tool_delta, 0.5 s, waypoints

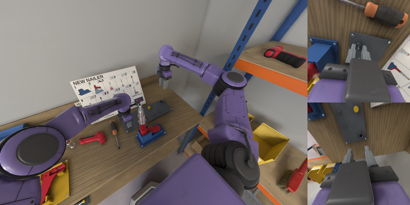R 66 426 574, 0 100 0, -49 0 87, 38. L -162 574 362, 0 100 -1, -52 0 85, 21. Base. Head -34 46. Camera 622, 0 72 69, 100 0 0

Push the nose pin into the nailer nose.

R500500500 L500500510499499500479 B500500500 E500500
